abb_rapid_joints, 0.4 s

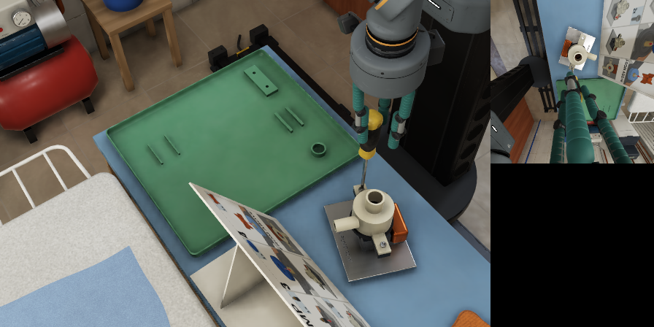R joints -25 -16 22 90 -22 84 -114, 464 304 1081, -6 -1 -100, 76 64 -5, 38. Torso joints 803. Base. Camera 933 727 1862, -28 -51 -81, -83 55 -6
MoveAbsJ [-24.6,-16.4,22.3,90.4,-22.4,83.6,-113.7], vmax, fine, tool0;
g_MoveTo 37.9;
Set_torso [802.9];
Set_base [0.0,0.0,0.0];

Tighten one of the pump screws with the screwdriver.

MoveAbsJ [-24.7,-16.1,22.8,91.4,-21.5,81.5,-111.2], vmax, fine, tool0;
g_MoveTo 28.5;
